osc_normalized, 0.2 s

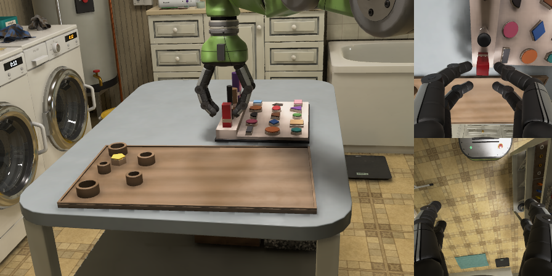R 388 -28 127, 0 0 -100, 0 100 0, 126, tips 18 -74 147, 18 74 147, -18 74 147, -18 -74 147. L 416 549 74, -12 -2 -99, 16 -99 0, 33, tips 19 24 147, 18 -25 146, -18 -24 146, -18 24 147. Base. Camera -523 235 401, 87 33 -37, 34 -94 -5

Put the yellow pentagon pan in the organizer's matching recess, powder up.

[0.000, 0.000, 0.000, 0.000, 0.000, 0.000, -1.00, 0.000, 0.000, 0.000, 0.000, 0.000, 0.000, 0.000, 0.000, 0.000, 0.000, 0.000, 0.000, 0.002, 0.001, 0.033, 0.000, 0.000, 0.000, 0.47, 0.000, 0.000, 0.000, 0.000, 0.000, 0.000, 0.000, 0.000, 0.000, 0.000, 0.000, 0.000, 0.000, 0.000, 0.000]
